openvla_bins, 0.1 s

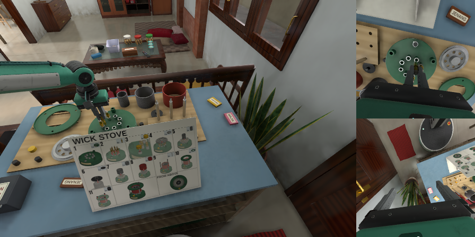R 426 -95 272, 0 68 73, -100 0 0, 110. L -329 -9 694, 0 67 74, -98 16 -14, 10. Base. Head 0 47. Camera 678, 0 -68 -73

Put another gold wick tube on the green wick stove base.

128 128 128 128 128 128 255 128 129 130 128 129 129 0 128 128 128 128 128
